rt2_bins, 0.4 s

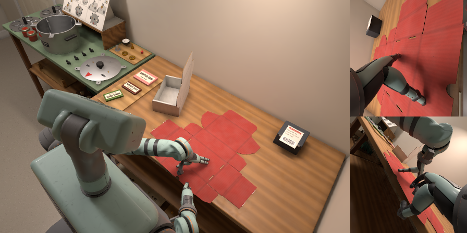R 304 -53 21, 38 24 -89, 70 55 45, 26, tips 13 13 91, 13 65 91, 5 37 63. L 424 42 7, -4 31 -95, -85 49 20, 81, tips 13 11 103, 22 -121 81, 6 -132 82. Base. Camera -73 -309 1005, 49 45 -75, 70 -71 4

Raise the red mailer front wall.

0 128 128 128 128 128 128 172 128 128 128 128 128 128 128 128 128 114 116 128 128 128 128 0 128 128 128 132 126 125 126 125 123 128 128 128
